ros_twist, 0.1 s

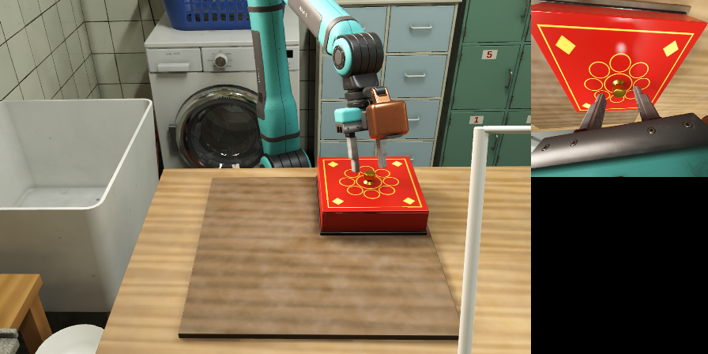R 473 243 110, 36 17 -92, -42 91 0, 48. Camera 1447 227 705, -82 -17 -54, -18 98 -3

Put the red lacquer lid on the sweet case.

twist: {linear: {x: -0.088, y: -0.049, z: 0.176}, angular: {x: 0.00, y: 0.00, z: 0.00}}
gripper: {position: 0.048}
